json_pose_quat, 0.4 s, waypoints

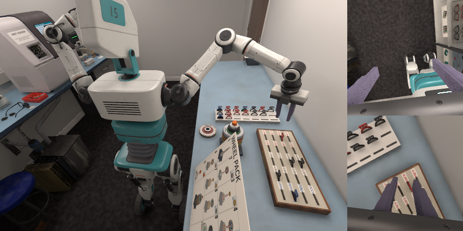R 129 -732 148, 13 -17 -98, -58 -82 7, 36. L 335 163 433, 0 0 -100, 0 -100 0, 128. Base. Camera -566 -377 700, 75 22 -62, 20 -97 -11
{"right": {"position": [0.129, -0.732, 0.148], "rotation": [0.064, 0.948, -0.297, 0.091], "gripper": 0.036}, "left": {"position": [0.335, 0.163, 0.433], "rotation": [0.000, 1.000, 0.000, 0.000], "gripper": 0.128}, "base": [0.000, 0.000, 0.000]}

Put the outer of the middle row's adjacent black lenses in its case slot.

{"right": {"position": [0.243, -0.708, 0.130], "rotation": [0.019, 0.991, -0.079, 0.108]}}
